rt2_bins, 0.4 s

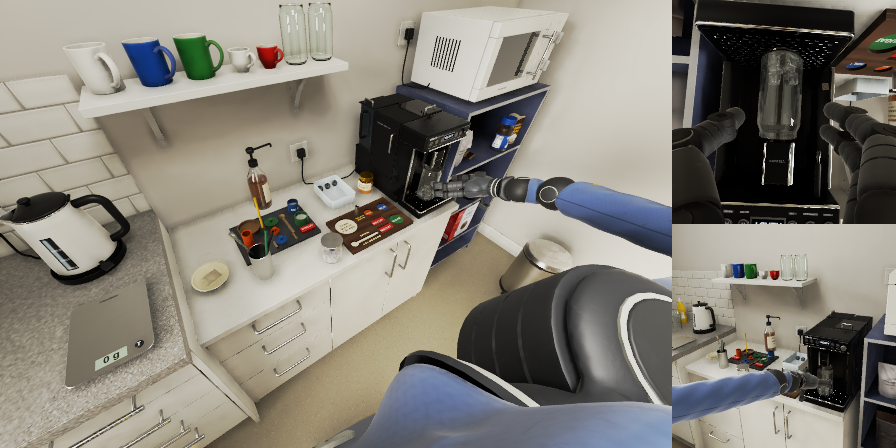R 572 -876 157, 90 -2 -43, 2 100 0, 94, tips 0 -59 177, 15 57 178, -15 57 178. Base. Head -34 44. Camera 118 -58 744, 60 -41 -69, -57 -82 -1

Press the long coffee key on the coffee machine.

0 115 161 197 128 128 128 96 128 128 128 128 128 128 128 128 128 128 128 128 128 128
